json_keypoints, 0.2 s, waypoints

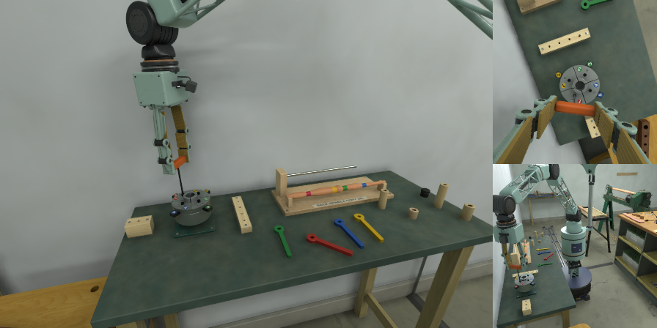R 774 -567 1070, 0 0 -100, 46 89 0, 73. Base. Camera 699 93 1325, -17 -90 -40, -98 21 -4
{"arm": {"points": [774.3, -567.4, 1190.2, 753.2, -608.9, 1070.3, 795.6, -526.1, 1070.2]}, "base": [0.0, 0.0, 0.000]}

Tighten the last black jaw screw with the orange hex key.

{"arm": {"points": [774.2, -567.4, 1197.2, 760.4, -606.8, 1077.3, 788.4, -528.1, 1077.2]}, "base": [-0.1, 0.0, 0.000]}
